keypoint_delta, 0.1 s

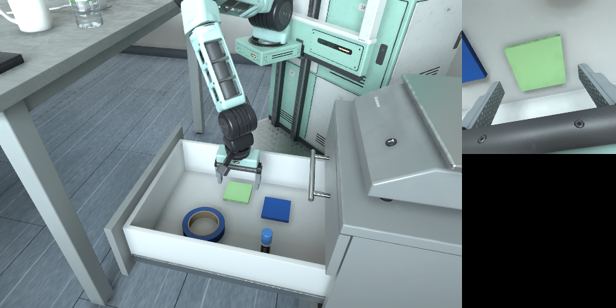R 23 610 651, 3 99 10, -97 0 23, 100. Camera 656, 0 61 79, 100 0 0

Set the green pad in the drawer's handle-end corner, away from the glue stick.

R499505499
